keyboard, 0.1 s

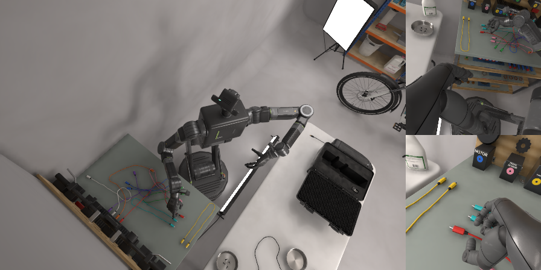R 55 1678 322, 39 90 -20, -46 0 -89, 14, tips 17 27 106, 17 67 108, 6 43 74, -10 41 66, -21 39 60. L 510 1462 650, -60 66 46, 38 -27 89, 96, tips 15 12 123, 21 -106 124, 4 -106 125, -13 -107 122, -28 -104 102. Base. Camera 1720, 11 87 48, 99 -13 0

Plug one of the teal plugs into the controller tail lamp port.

R> a2 w1 B 0 0 0.1
